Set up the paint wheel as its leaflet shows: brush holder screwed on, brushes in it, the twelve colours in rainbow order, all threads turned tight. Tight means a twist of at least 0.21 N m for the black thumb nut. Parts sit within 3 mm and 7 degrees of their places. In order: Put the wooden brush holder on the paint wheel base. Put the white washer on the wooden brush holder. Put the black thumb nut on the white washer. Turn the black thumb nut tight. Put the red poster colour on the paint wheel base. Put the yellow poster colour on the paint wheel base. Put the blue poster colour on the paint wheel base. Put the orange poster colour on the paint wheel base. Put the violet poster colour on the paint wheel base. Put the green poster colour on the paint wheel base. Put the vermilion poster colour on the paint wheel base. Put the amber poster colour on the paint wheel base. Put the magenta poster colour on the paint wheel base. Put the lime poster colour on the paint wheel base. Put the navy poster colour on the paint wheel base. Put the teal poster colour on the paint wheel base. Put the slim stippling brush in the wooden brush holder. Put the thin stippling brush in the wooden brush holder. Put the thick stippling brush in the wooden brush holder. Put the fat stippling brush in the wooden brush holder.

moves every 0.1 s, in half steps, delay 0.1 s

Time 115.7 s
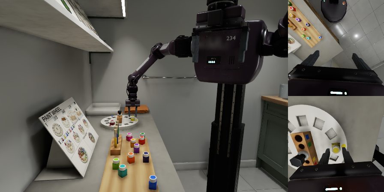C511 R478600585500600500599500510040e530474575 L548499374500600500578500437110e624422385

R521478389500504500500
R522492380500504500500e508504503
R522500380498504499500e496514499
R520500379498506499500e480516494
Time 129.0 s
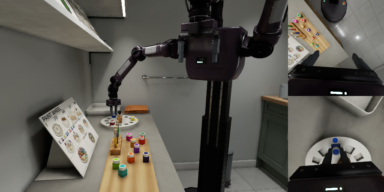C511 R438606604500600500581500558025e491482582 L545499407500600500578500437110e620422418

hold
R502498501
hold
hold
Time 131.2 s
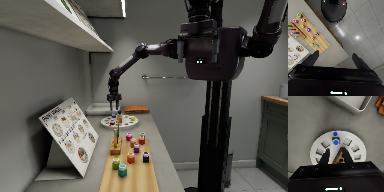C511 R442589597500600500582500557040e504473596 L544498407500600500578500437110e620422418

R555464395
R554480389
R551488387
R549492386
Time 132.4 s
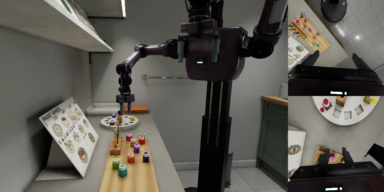C511 R472583523500600500584500555040e491479582 L544499407500600500578500437110e620422418

R539506384500504500500e442528404
R537510383e447524395
R532514382500502500500
R530518383500502500500
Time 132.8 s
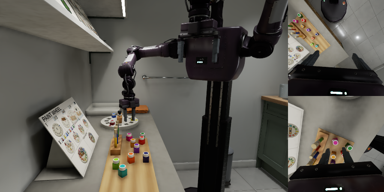C511 R480585496500600500585500553040e480485560 L544499407500600500578500437110e620422418

R527522383
R524526384499502502500
R519530385499504502500
R511536385
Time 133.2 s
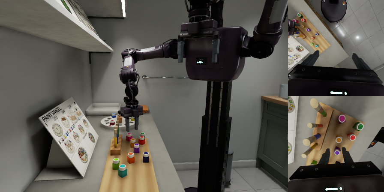C511 R485591470500600500586500551040e477492533 L544499407500600500578500437110e620422418

R506538396498502499500
R502536410
R498532431499502502500e529516421
R496524452
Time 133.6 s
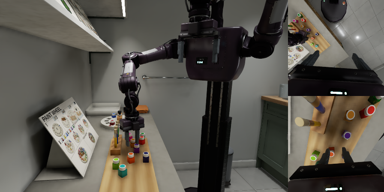C511 R485600448501600500587499550040e483498513 L544499406500600500578500437110e620422418

R496512473
R501504491
hold
hold
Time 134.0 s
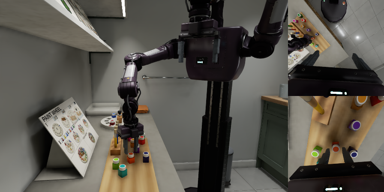C511 R485602443500600500587500550040e485499509 L545499407500600500578500437110e620422418

R501508503
R501518503
R501520503
R499516502
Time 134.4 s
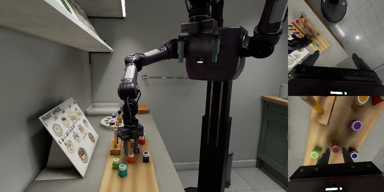C511 R485605443500600500587500550040e486500508 L544499407500600500578500437110e620422418

hold
R503502502
L503498502
hold
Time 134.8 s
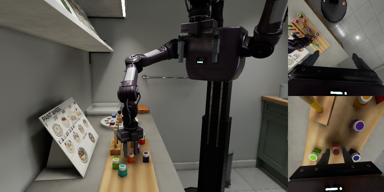C511 R484607443500600500587500550040e486501508 L544499407500600500578500437110e620422418

hold
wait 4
R503496502500502500460
hold
R502498501
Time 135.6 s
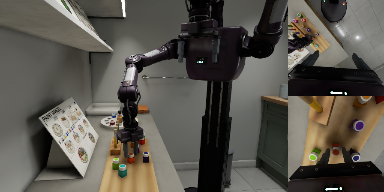C511 R485607443500600500587500549040e486501508 L544498407500600500578500437110e620422418

hold
hold
hold
hold
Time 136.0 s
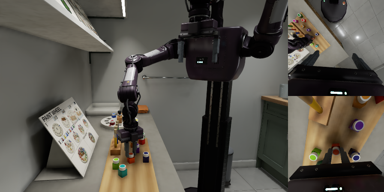C511 R484607443500600500587500549025e486501508 L544498407500600500578500437110e620422418

hold
R503484502
R503458507
R498432521500498500500
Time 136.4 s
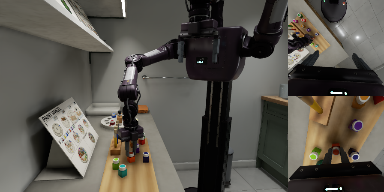C511 R485603443500600500587500549025e485499509 L544499407500600500578500437110e620422418

R496412543
R493418572
R491442597500498500500
R487468614500496500500e481474600
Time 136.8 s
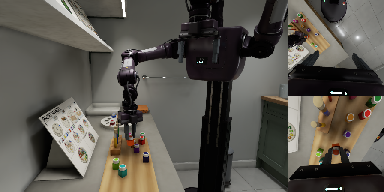C511 R483587458500600500587501550025e478491527 L545498407500600500578500437110e620422418

R484488619e491476604
R485500620501496498500
R486502618
R486502618500496500500
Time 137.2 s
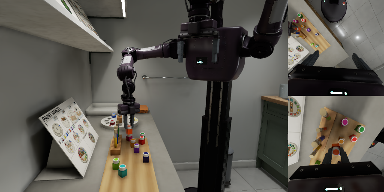C511 R478586484500600500585500552025e478487552 L544498407500600500578500437110e620422418

R488502619
R488502619500498500500
R486502618500496500500
R484502619
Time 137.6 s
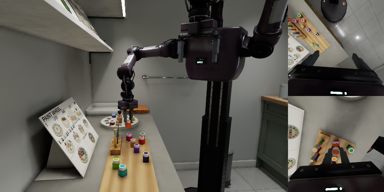C511 R475587511500600499584500555025e486481575 L544498407500600500578500437110e620422418

R485502617500498500500
R486502618500496500500
R488502619
R486506618502498501500e552476549
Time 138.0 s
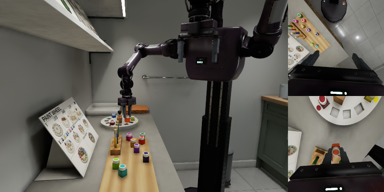C511 R471588537500600499582500557025e499474591 L544498407500600500578500437110e620422418

R486512615502496501500e545480537
R486526604e531488525
R490542584500498500500
R492546555
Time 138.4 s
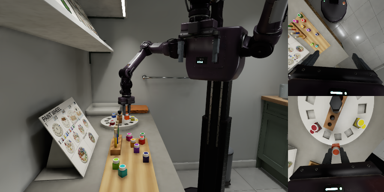C511 R468594560500600499581500558025e506471597 L544498407500600500578500437110e620422418

R500544529
R501530510
R503512502
hold
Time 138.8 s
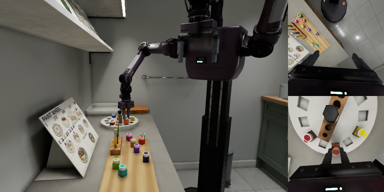C511 R467601563500600500581500559025e503473595 L544499407500600500578500437110e620422417

hold
hold
hold
R501500498500502500500
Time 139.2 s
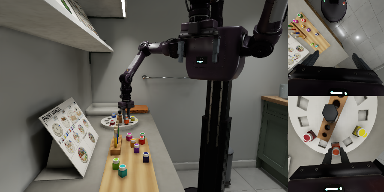C511 R468601564500600500581500559025e503473595 L544498407500600500578500437110e620422418

R501504498
R501506498
R503508499
R502508501
